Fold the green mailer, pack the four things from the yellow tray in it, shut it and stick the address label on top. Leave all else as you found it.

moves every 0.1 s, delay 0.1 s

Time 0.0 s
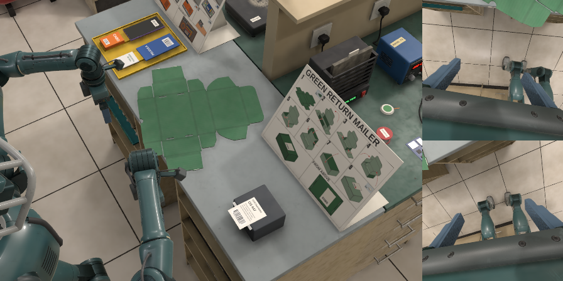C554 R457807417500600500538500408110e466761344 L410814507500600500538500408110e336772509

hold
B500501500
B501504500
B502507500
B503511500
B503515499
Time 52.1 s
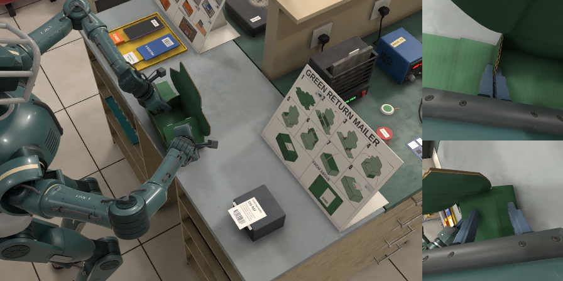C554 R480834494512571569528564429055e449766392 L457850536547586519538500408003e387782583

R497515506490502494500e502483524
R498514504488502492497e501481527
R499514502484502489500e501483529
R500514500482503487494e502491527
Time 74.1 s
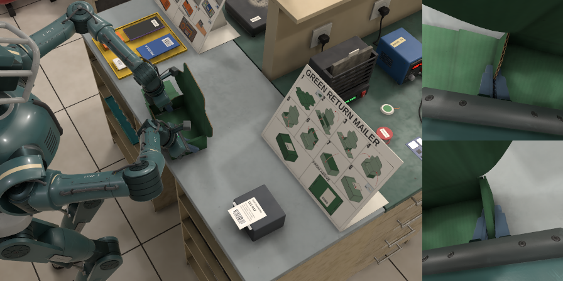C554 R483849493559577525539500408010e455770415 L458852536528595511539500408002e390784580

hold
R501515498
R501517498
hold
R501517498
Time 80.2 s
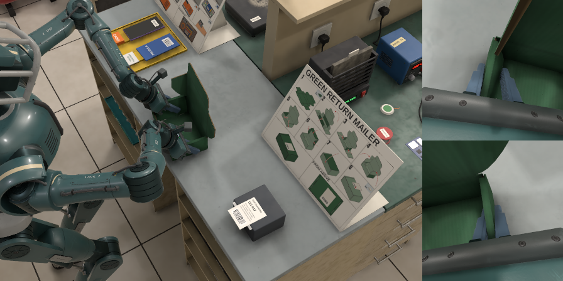C554 R484849492559577524538500408009e455770414 L464847535559577524539499408026e390779579

L500512509501500500490
L500511510501499501490
L500508509501499502490
L500507508502498503490
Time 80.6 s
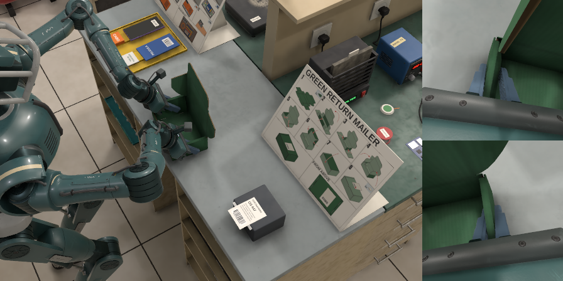C554 R484849492559577524538500408009e455770414 L464848535561576523538498407023e389780580

L500505508502498503490
L500503508502498503490
L500502508
L500502506502498502490
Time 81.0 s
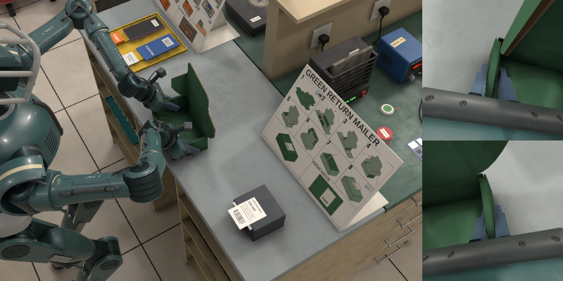C554 R484849492559577524538500407009e455770414 L464847536560576523538498407017e389780580

L501503505502498501491
L501503504501498501493
L501503503501499502494
L501503502501499502495
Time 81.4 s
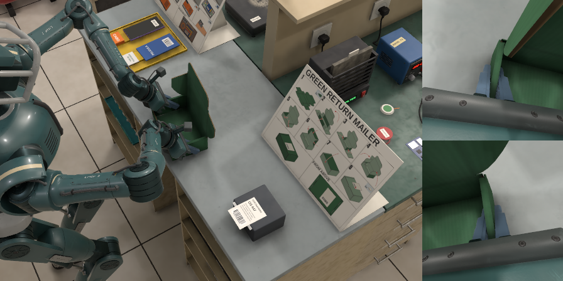C554 R484849492559577524538500407009e455770414 L464847537560576524538499408009e389779581

L501503502500498501495
L501503502500498501495
hold
L501503502500498501507
L501506502
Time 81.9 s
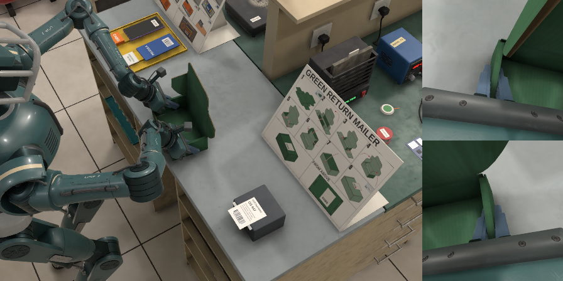C554 R484849492559577524538500407009e455770414 L464847537560576525538500407009e389779580

L501509502
L501512502
L501515502500499501507e502504499
L501516502
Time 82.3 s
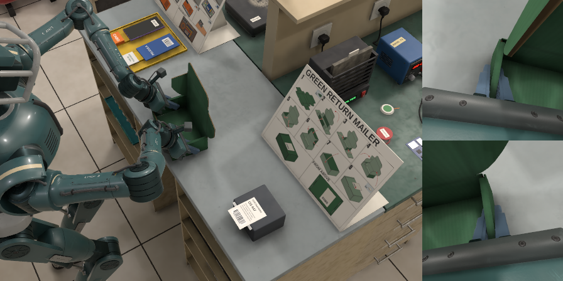C554 R484849492559577524538500407009e455770414 L464848537560576525538500408010e389780580

L500514501
hold
hold
L501512502
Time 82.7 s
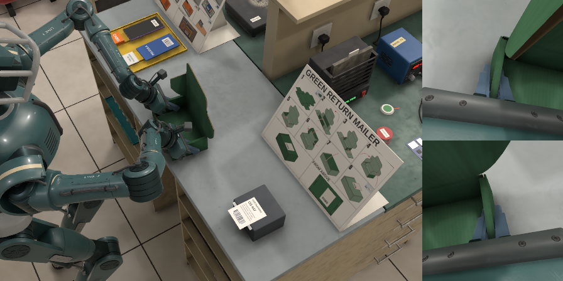C554 R484849492559577524538500407009e455770414 L464850537559577524538500408010e390780580

hold
R501501500500500500500 L501501500500500500500
hold
hold
hold
